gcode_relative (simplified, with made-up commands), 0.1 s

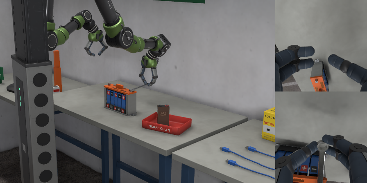R 520 17 137, -8 -6 -100, 50 -87 1, 8, tips 0 -13 144, 12 11 146, -12 14 145. L 361 341 251, 0 0 -100, 99 -10 0, 22, tips 0 20 130, 12 -19 131, -12 -19 131. Base. Camera -619 -1836 708, 48 83 -27, 87 -50 0

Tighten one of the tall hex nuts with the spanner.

T1 G91 G1 X-0.5 Y-0.8 Z-0.2 A0.0 B0.0 C0.0 S0.0
T2 G91 G1 X0.0 Y0.0 Z0.0 A0.0 B0.0 C0.0 S21.9
